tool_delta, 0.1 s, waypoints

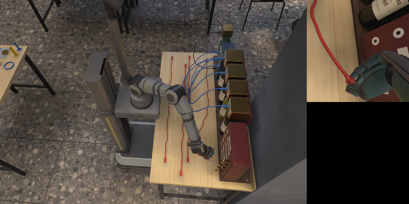R 252 1417 470, -2 96 -27, 84 16 52, 9, tips 13 27 104, 18 49 105, 3 48 105. Base. Camera 1476, -5 85 52, 100 5 0

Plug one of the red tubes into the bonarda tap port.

R527511483505492460491t502521492i499487495m500492496 B500500500
